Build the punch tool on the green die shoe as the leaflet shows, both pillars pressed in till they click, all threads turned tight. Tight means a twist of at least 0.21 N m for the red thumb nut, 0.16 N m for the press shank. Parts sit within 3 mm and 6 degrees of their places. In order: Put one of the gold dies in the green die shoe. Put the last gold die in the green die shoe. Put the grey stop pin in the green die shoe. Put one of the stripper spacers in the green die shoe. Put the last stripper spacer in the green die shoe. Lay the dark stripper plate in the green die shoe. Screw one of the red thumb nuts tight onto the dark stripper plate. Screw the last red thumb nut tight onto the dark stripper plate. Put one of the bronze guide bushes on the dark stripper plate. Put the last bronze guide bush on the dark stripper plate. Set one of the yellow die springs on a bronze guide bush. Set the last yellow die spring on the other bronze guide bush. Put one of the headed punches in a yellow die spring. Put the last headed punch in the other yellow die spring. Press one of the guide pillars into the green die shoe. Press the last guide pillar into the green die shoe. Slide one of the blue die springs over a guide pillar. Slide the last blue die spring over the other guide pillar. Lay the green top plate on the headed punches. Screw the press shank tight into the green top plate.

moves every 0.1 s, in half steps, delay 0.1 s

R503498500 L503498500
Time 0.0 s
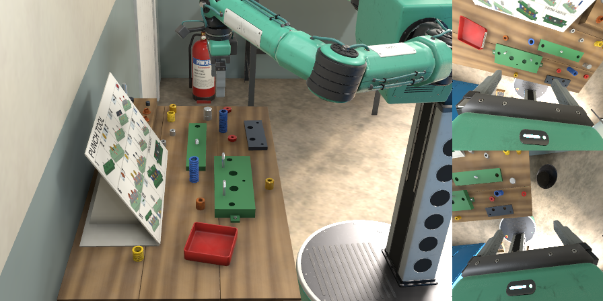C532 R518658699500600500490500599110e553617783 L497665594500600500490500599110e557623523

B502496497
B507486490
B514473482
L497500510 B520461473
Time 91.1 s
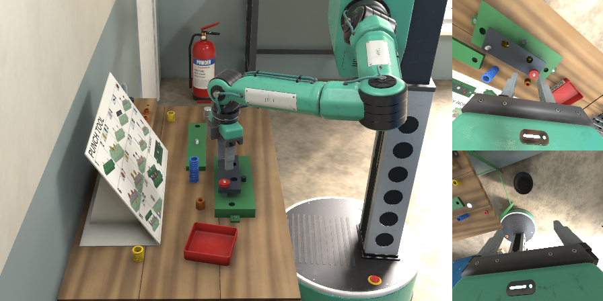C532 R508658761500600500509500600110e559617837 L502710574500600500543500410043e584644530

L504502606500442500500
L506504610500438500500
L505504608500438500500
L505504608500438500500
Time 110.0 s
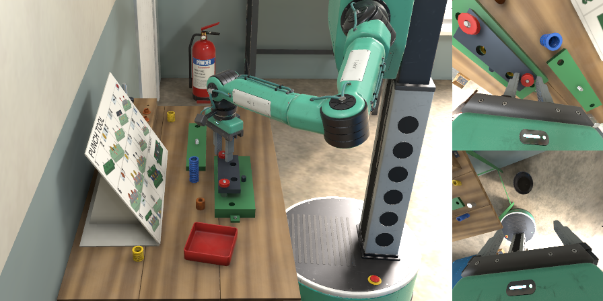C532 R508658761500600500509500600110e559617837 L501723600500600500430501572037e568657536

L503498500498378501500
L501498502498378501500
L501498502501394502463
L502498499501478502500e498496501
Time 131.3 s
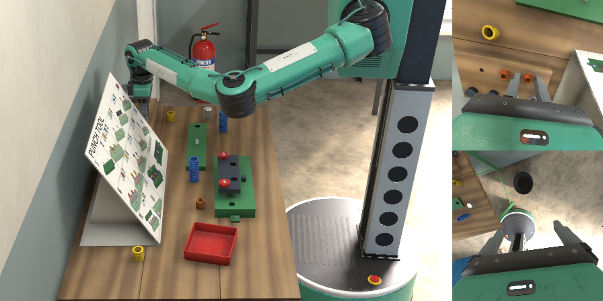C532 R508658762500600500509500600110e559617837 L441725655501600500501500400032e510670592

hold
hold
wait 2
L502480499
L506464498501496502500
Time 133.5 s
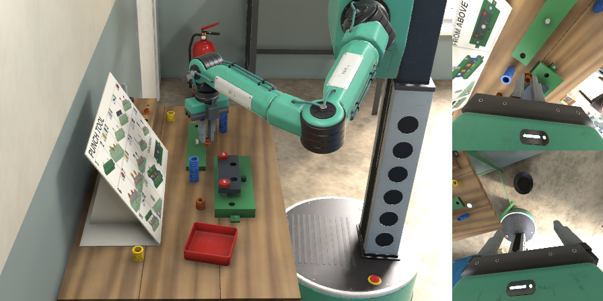C532 R508658761500600500509500600110e559617837 L491714604499600500585501552015e559663540

L557494408500412500500
L555500410499416498500
L549510419499422498500
L540520436500434500500
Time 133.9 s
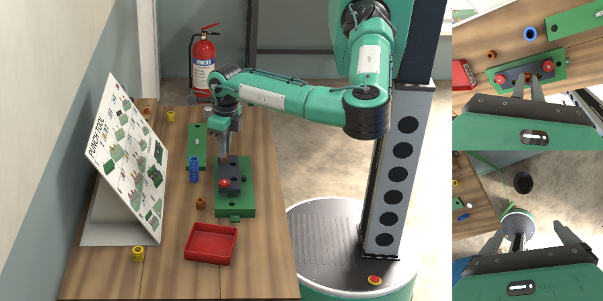C532 R508658761500600500509500600110e559617837 L502713584500600500537500593015e579647531

L525524459500452500500
L511522482500470500500
L505512496500486500500
hold
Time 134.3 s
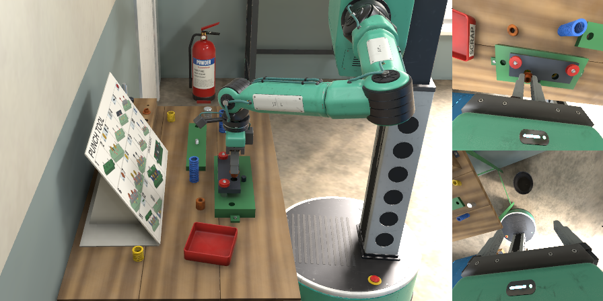C532 R508658761500600500509500600110e559617837 L508718574500600500500500600015e587640530

hold
hold
L501498502
hold
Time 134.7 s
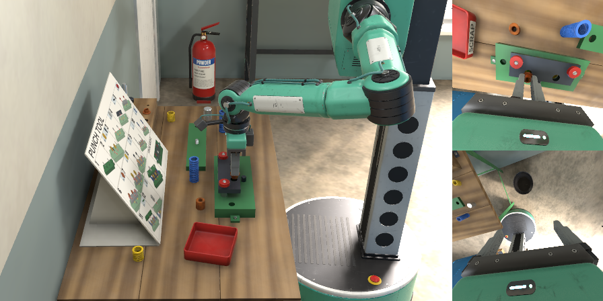C532 R508658761500600500509500600110e559617837 L508719574500600500499500600015e587639530

L500498503
hold
hold
hold
L501504502
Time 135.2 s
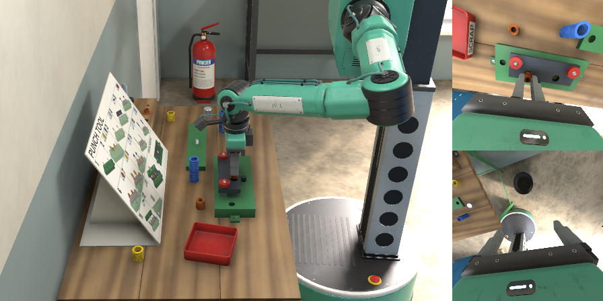C532 R508658761500600500509500600110e559617837 L508719574500600500499500600015e587640530

L500510500
L500512500
L503510500
L501512502
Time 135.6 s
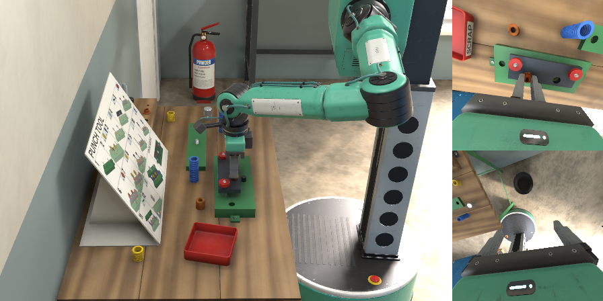C532 R508658761500600500509500600110e559617837 L508721574500600500499500600015e586641530

L501514502
L501510502
hold
hold
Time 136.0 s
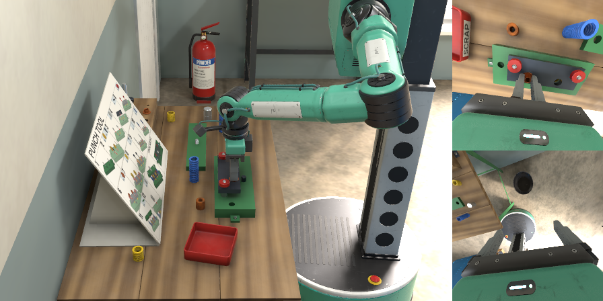C532 R508658762500600500509500600110e559617837 L508723574500600500499500600015e586641530

L501504502500500500511
hold
hold
L503498500
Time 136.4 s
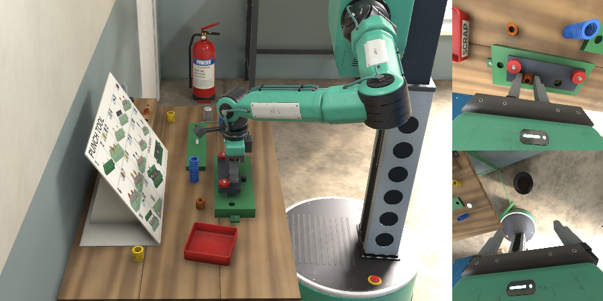C532 R508658761500600500509500600110e559617837 L508724574501600500499500600026e585642530

L503496500
L503484500
L501470502
L501456502
L503450500
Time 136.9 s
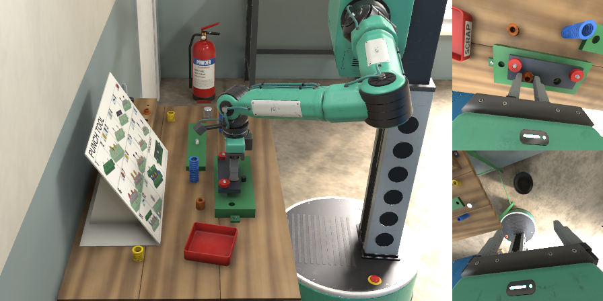C532 R508658761500600500509500600110e559617837 L508721574500600500499500600026e586641530

L503458500
L501472502
hold
L503496500
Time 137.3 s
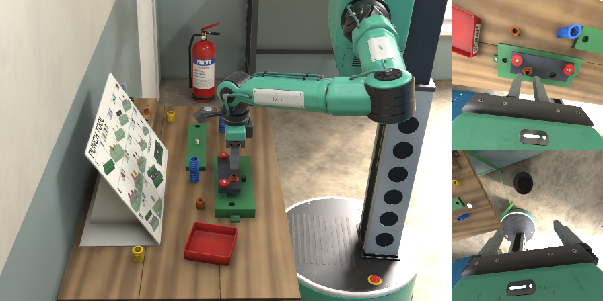C532 R508658761500600500509500600110e559617837 L508713574500600500499500600026e588638530

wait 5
L503498500
hold
hold
B500501499
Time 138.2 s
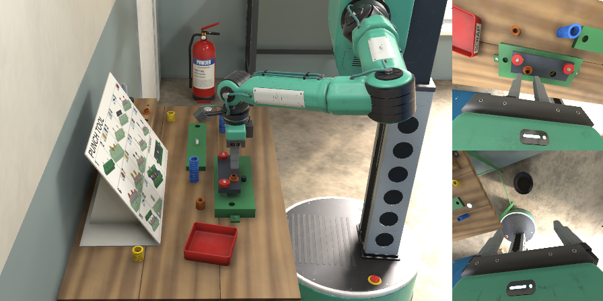C532 R508658761500600500509500600110e559617837 L508712574500600500499500600026e588638530

B501509494
B502523486
B503535480
B503536480
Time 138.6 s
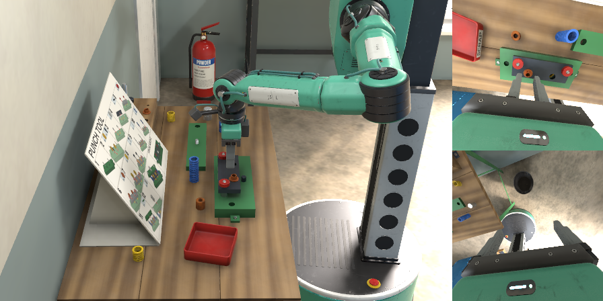C532 R509658760500600499512501599110e561617834 L504712573500600499502501600026e584638526

B503526486
hold
hold
hold
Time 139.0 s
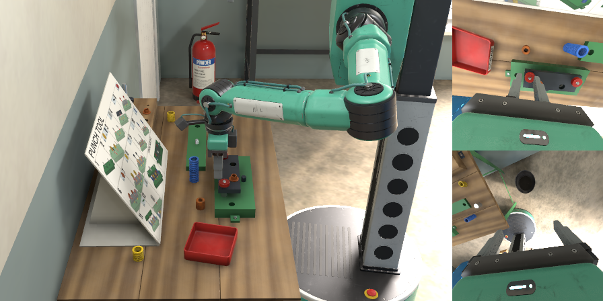C532 R509658752500600500515500599110e565617826 L498713565501600501505499600026e575638517

hold
hold
hold
hold
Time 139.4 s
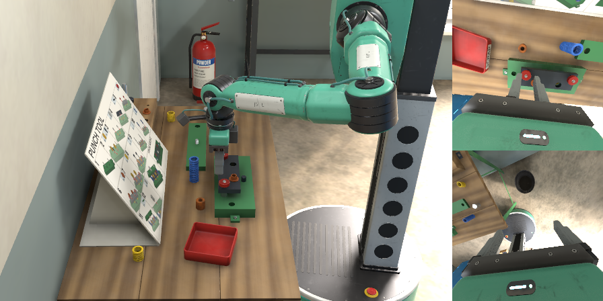C532 R510658754500600499515501599110e565617826 L498712567500600500505500600026e575638518

hold
hold
hold
L492498516500502500500
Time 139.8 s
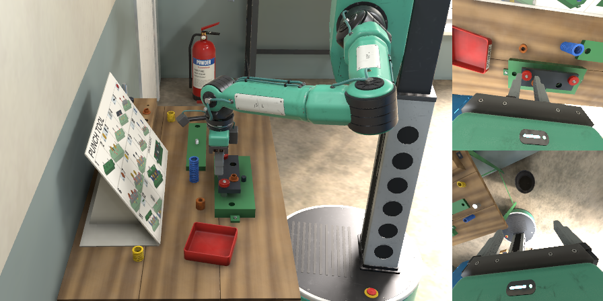C532 R510658754500600500515500599110e565617826 L498712567500600500505500600026e575638518

L482500536500504500507
L468502561500506500500
L455502581500506500500
L451502591500508500500
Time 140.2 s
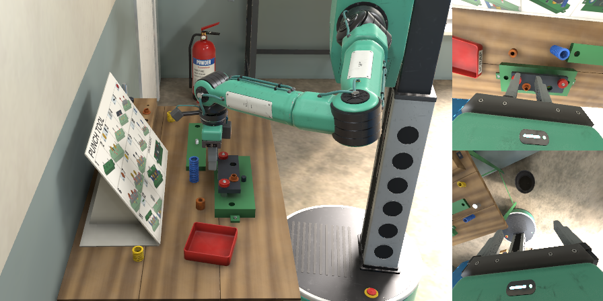C532 R510658754500600500515500599110e565617826 L493713576501600500508500600033e569646519

L449500595500508500500
L451500591500508503500
L450502594500510503500
L450502594500510500500
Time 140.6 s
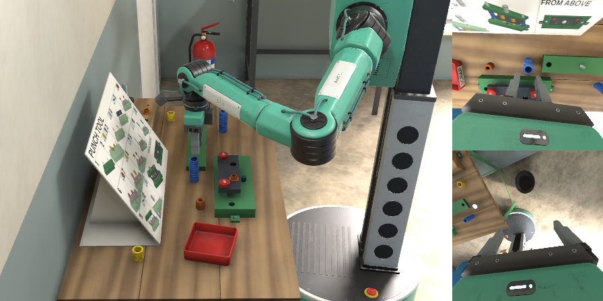C532 R509658754500600500515500599110e565617826 L481713596500600500514500599033e550663528

L449500592500508500500e414542571
L451502591500508500500
L451502591501508502500
L451502591501508502500
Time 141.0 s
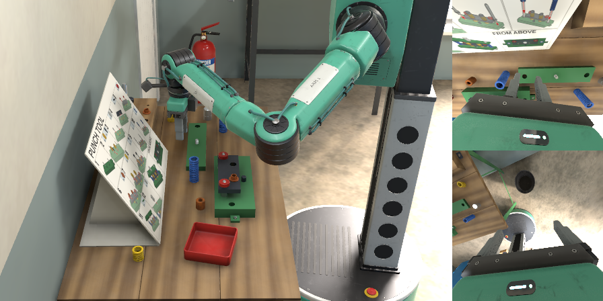C532 R509658754500600500515500599110e565617826 L470714616501600500520500598033e532673543

L451500591501508502500
L449500592498510501500
L449502592498510501500
L451502591501508502500
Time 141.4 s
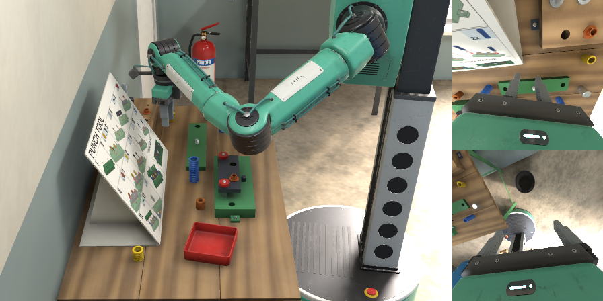C532 R510658754500600500515500599110e565617826 L459715635501600499527500596033e517678561

L451500591501508502500
L451502588501508502500
L451502588501508502500
L456504578501508502500
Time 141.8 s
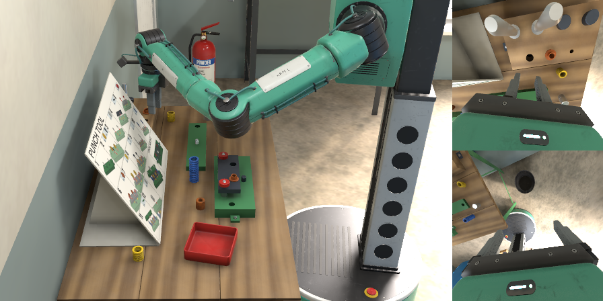C532 R510658754500600500515500599110e565617826 L448715655501600500532500595033e506678581

L463508567501508502500e472486576
L475512543
L490514520
L496510505
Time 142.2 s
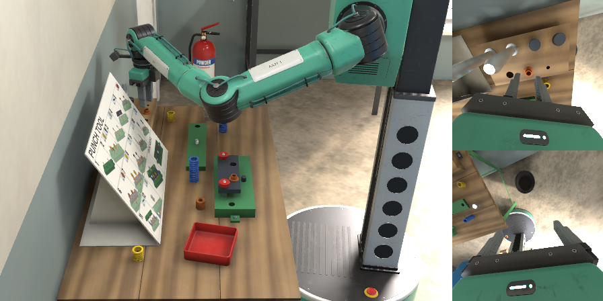C532 R509658754500600499515500599110e565617826 L441718667500600500536500593033e501676596

hold
L502498496500502500500
L503498498
hold
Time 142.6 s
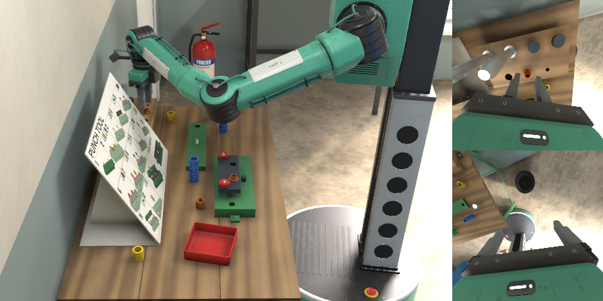C532 R510658754500600500515500599110e565617826 L440719668500600500537500593033e501677597

hold
hold
L502498496
L501498494
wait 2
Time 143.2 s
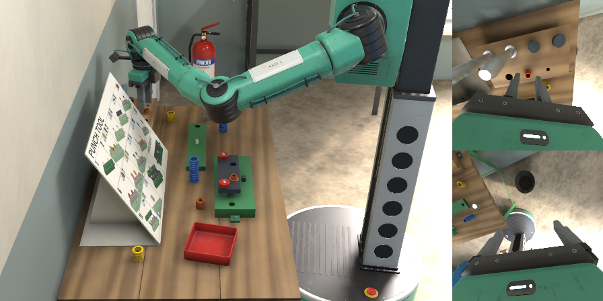C532 R510658754500600499515500599110e565617826 L440719667500600500537500593033e501677596

hold
L504510499
L506522501501500502500
L504526499
L502520499
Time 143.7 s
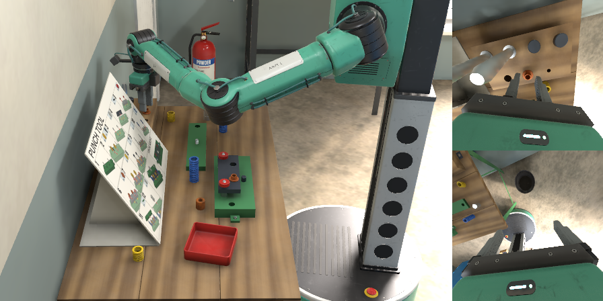C532 R510658754500600499515500599110e565617826 L441722668500600500537500593033e501678596

L502512499
hold
hold
L503496498500498500467
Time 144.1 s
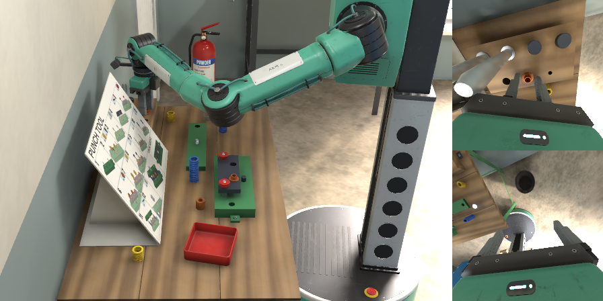C532 R510658754500600499515500599110e565617826 L441724668500600500537500593033e502679596

hold
L502498499500500500500
hold
hold
hold
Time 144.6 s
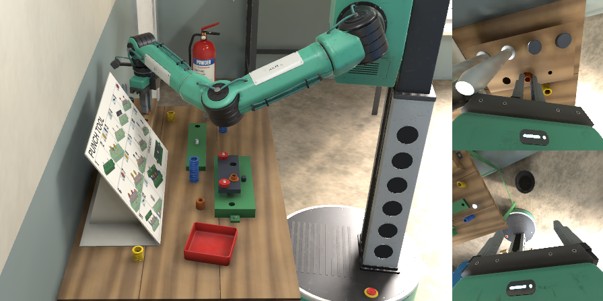C532 R510658754500600500515500599110e565617826 L441724668500600500537500593015e502679596

L502480499
L505462494
L524454475500496500500
L544462452500492500500
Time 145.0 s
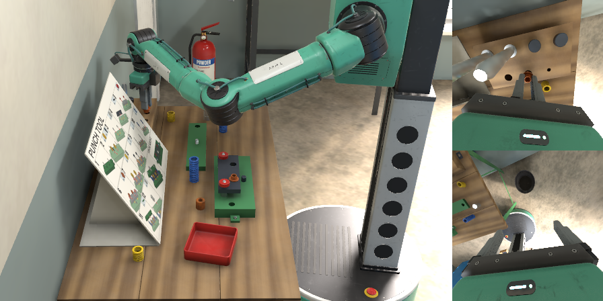C532 R509658754500600499515500599110e565617826 L441719667500600500537500593015e501678596

L560472430500490500500
L571482418500488500500e537506408
L577488413500488500500e541490397
L582490412500488497500e545476392
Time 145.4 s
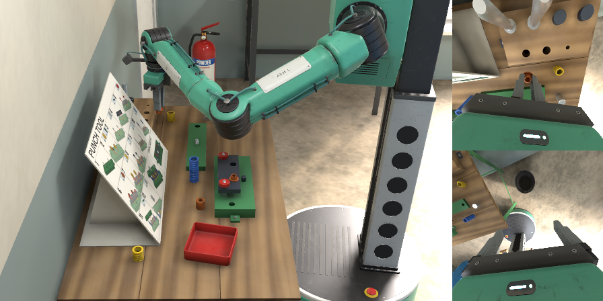C532 R510658754500600499515501599110e565617826 L454714652499600500529500596015e507679580

L580488413500488497500
L579488415500488497500
L579488415499488498500
L577488413499488498500
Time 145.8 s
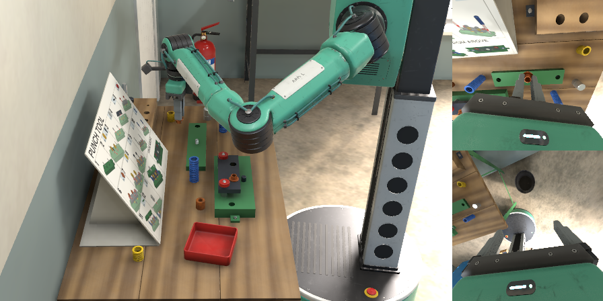C532 R510658754500600499515500599110e565617826 L471712634499600500521500598015e518675558

L579488415499488498500
L579488415500488500500
L579490415500488500500
L577492413499488498500
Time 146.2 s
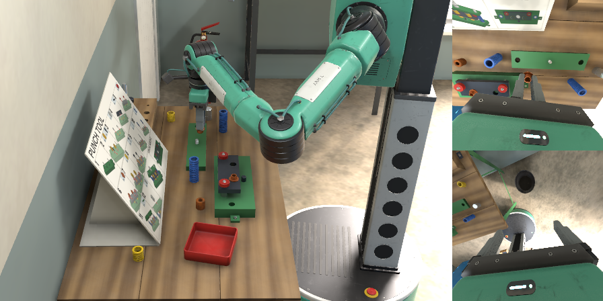C532 R510658754500600499515500599110e565617826 L487710616499600500512500599015e534670540

L577496416500488497500
L577506418502488499500
L565522430500488500500
L554536442500490500500
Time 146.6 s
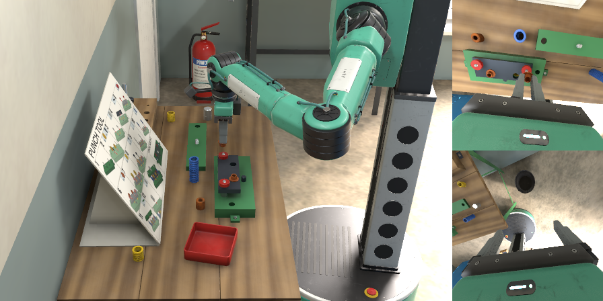C532 R510658754500600500515500599110e565617826 L502711598499600500503500600015e556657524

L532538466500492500500
L512528486
L503516498
hold
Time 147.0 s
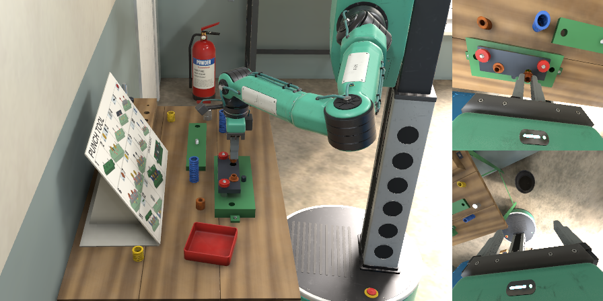C532 R510658754500600500515500599110e565617826 L508718592499600500499500600015e566649520

hold
hold
hold
hold
L501498502
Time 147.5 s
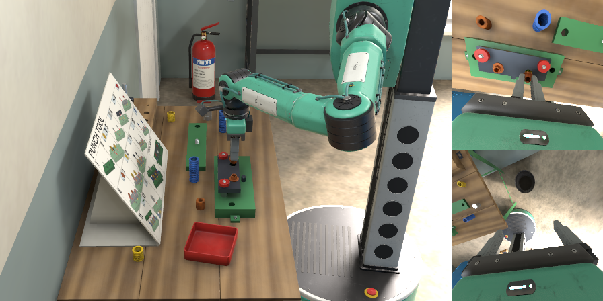C532 R509658754500600500515500599110e565617826 L508718592499600500499500600015e567649520

hold
L501498502
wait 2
L501504502499500498500
L501508502500500497500
L501512502
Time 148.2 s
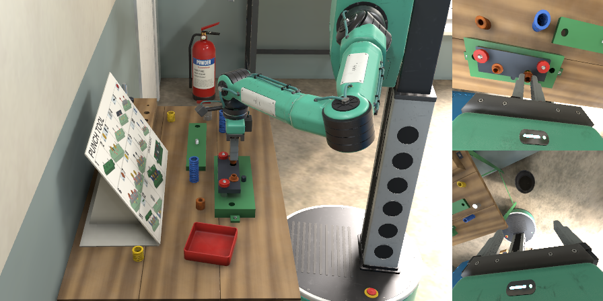C532 R510658754500600500515500599110e565617826 L508719593500600500499500600015e566650520

L503512500
L503514500
L503514500
L501508502
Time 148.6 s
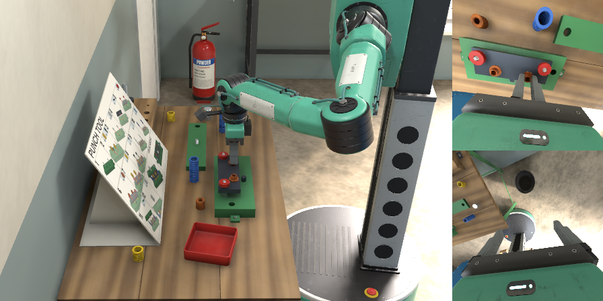C532 R510658754500600500515500599110e565617826 L508722592501600501499499600015e565651520

hold
hold
L503500500500500500511
hold
hold
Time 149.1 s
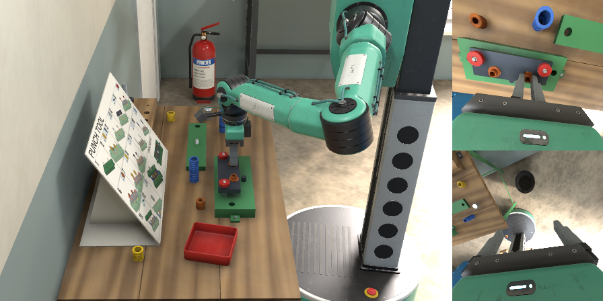C532 R510658754500600500515500599110e565617826 L508723593501600501499499600018e565651520

hold
L500486500498502501500
L500468497498506501500
L496450481500512503500
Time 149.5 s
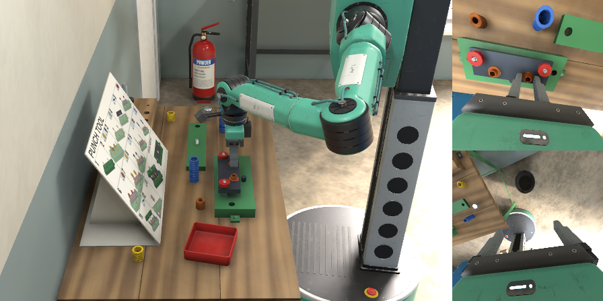C532 R509658754500600500515500599110e565617826 L508722592501600500499500600026e565651520

L487438452501522504500
L478444427502528506512
L469464408502530506500
L461484400502530506500
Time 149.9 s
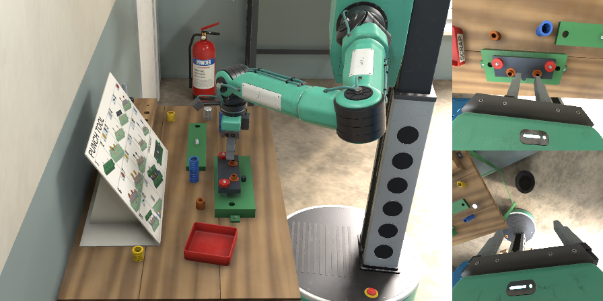C532 R510658754500600500515500599110e565617826 L505711583498600501514500599037e572642518

L456500401500530507500
L453508403500530507500
L450512405502530506500
L447516408502530506500
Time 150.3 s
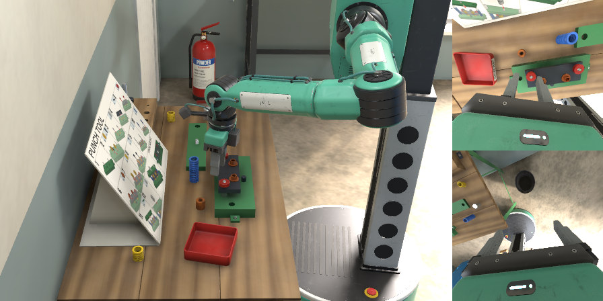C532 R509658754500600500515500599110e565617826 L495711562494600503535499594038e579634517

L443520410502530506500
L439520414502530506500
L435520419502532506500
L432520421502532506500
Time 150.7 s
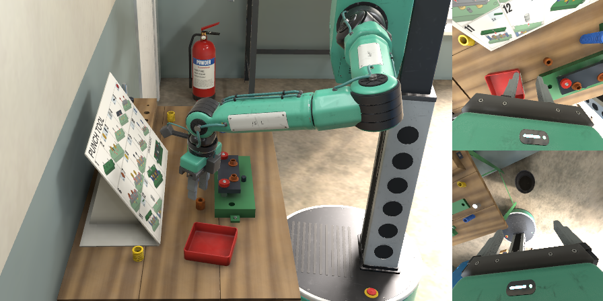C532 R510658754500600500515500599110e565617826 L483715542491599507555499584038e576637518

L428520424502530506500
L425520426502530506500
L422520428502530506500
L425522439504528505500e416562537
